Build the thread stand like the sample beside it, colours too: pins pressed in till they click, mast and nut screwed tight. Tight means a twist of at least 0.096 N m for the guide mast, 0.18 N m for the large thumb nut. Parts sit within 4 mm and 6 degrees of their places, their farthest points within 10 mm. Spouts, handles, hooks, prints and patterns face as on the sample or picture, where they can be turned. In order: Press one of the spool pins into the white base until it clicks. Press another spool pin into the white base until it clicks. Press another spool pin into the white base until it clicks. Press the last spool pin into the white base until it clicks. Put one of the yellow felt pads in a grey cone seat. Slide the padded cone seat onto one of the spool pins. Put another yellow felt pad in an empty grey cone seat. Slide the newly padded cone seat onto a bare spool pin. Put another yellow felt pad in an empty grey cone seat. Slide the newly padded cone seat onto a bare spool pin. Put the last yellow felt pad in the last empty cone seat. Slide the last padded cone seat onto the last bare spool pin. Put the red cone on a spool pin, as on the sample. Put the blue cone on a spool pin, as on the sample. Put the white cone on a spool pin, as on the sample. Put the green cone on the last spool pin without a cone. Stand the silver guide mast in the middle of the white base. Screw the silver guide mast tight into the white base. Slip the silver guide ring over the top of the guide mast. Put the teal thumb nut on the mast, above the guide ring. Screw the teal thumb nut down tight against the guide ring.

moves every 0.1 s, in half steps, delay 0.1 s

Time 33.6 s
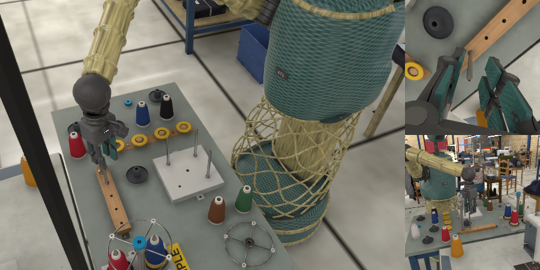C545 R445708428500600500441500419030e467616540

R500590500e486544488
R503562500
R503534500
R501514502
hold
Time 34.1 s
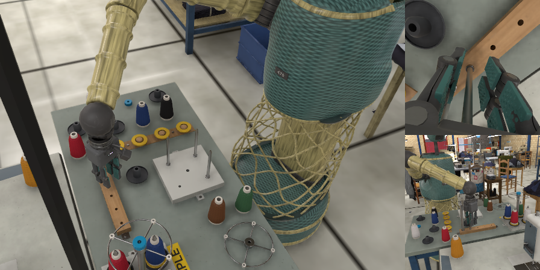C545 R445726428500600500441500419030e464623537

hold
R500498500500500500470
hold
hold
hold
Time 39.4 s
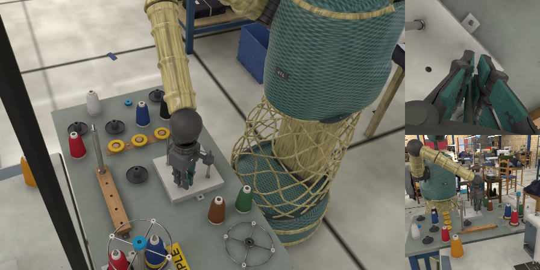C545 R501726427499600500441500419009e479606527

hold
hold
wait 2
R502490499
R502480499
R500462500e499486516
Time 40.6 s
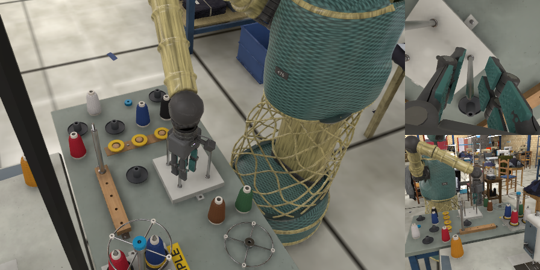C545 R501708427499600500441500419030e481597534

R456436532500510500500e490476554
R431456552500516500533e476484569
R415476564502520499500e472490574
R410490567502522499500e473496572
R413504568500522500500e473502569
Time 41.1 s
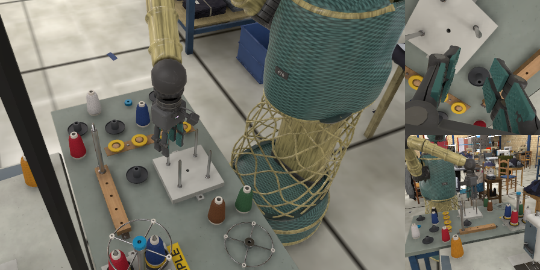C545 R485695439499600500431500428064e476593552

R413512568500522500500e474506566
R412522566500522500500e474510560
R415530564501522502500e475514555
R418540561501520502500
R422550559500520500500
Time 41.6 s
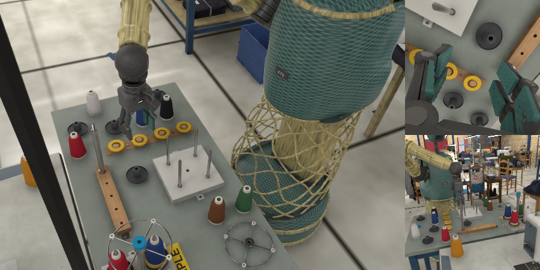C545 R461700457500600500418500443063e469596568

R428564554500518500500
R438576547501516502500e474536522
R452584537501512502500e474542509
R465588527501508502500e477540499
R482572516
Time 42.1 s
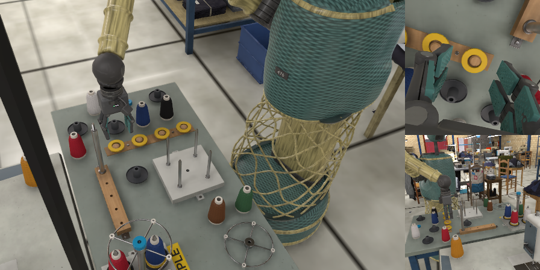C545 R445720470500600500410500456063e462606573

R495548506500502500500
R502522499
hold
hold
hold
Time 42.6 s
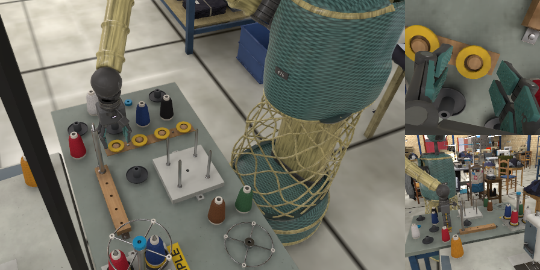C545 R443729471500600500410500457063e460609572

R500516500
R500530497
R500534497
R500526500
R501514502
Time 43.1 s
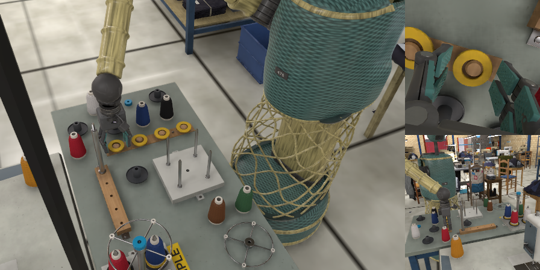C545 R443735471500600500410500457063e460611569

R502504499
hold
R502500499500500500489
R500500500
hold
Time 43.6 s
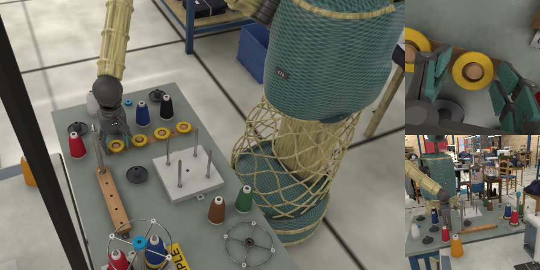C545 R443736471500600500410500457053e459612569

hold
hold
hold
R502488499
R502478499e503492510
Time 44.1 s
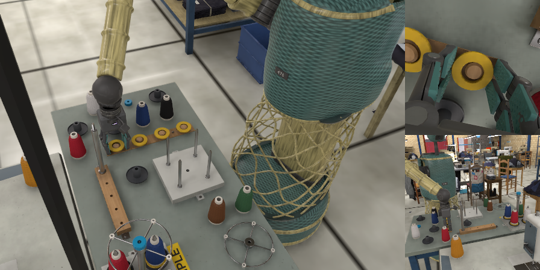C545 R443735471500600500410500457053e460611569

R500470500e502490513
R500472500e504488509
R500482500e504492505
Re501498502
hold
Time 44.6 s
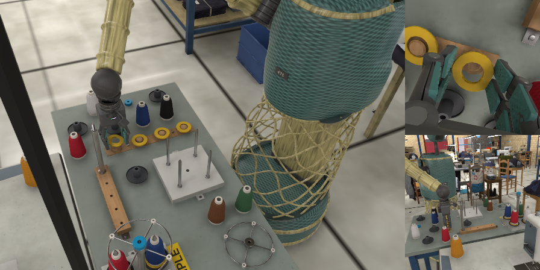C545 R443730471500600500410500457052e460609571

hold
R500486500
R498468501
R486444508498506501500e508478524
R472428515501512502500e509474533
R450430526500520500500
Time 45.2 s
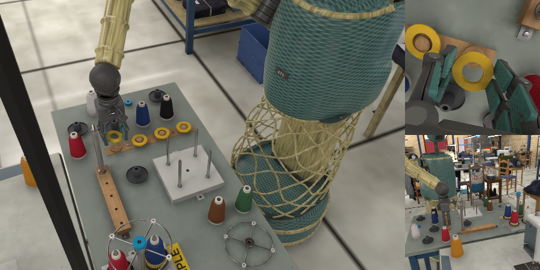C545 R441721472499600500408499460052e462605576

R433448536500528500500
R420472543500532500500
R418494544500534500500e492512526
R417514545501534502500e488520521
R418532544501534502500e485526511
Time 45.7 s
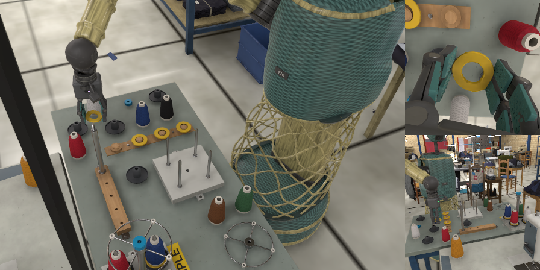C545 R421712482500600500401500487052e461605584

R429548539500530500500
R443556531500522500500
R466550517501514502500
R486536508
R498516501500502503500
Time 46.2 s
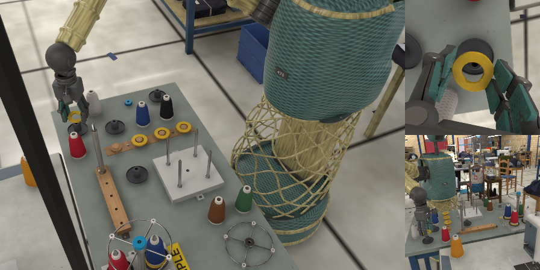C545 R406725490500600500400500508052e457612583

R502504499
hold
hold
R502512499
R502524496
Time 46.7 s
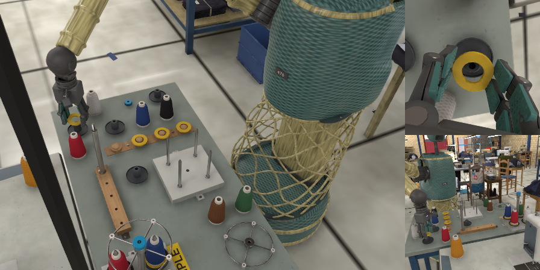C545 R406727490499600500400499508052e457613583

R500526497502500499500
R499518498e493514497
R502508499
R503502500
hold
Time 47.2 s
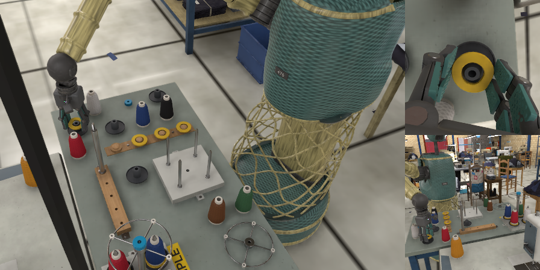C545 R406732490500600501400500508052e456616582

hold
R500498500500500500510
hold
hold
hold
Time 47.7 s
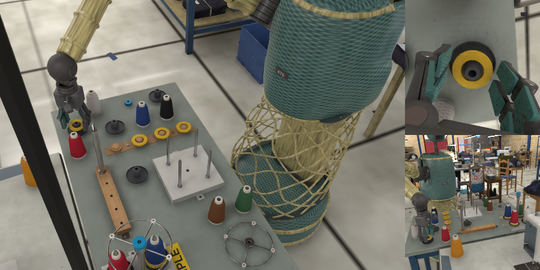C545 R406732490500600501400500508062e456616582

hold
hold
R501498494504500499500
R502498489512500499500
R500502480519500499500
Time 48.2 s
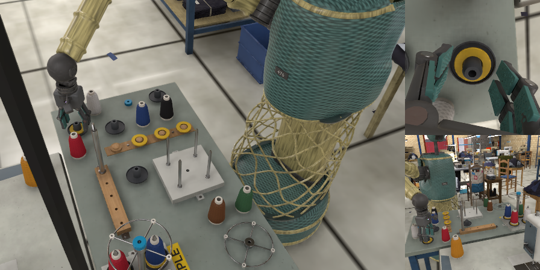C545 R406732489500600503400500508062e456616578

R500504476526500498500
R499508478523500498500
R499508486516500498500
R499504496507500500500
R502500499
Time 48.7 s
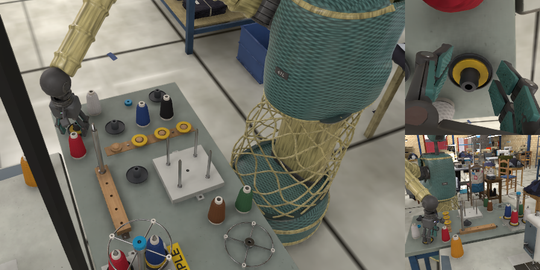C545 R406733485502598521400500508062e458618563

hold
R502498499500500500461
hold
hold
hold
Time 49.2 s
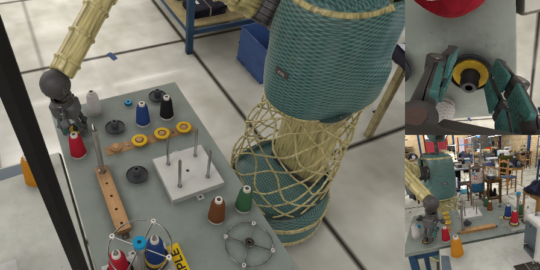C545 R406733485502598521400500508026e458618563

hold
hold
R500496500500500500496
R502488499
R503462498
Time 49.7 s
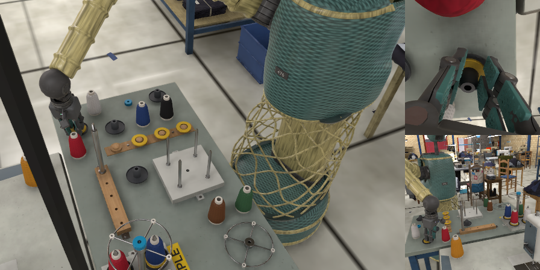C545 R406732485502598521400500508026e458617563

R510436493e513468511
R527418486501502502500e520456510
R544412476e525450504
R560418464500504500500
R570430457499506498500
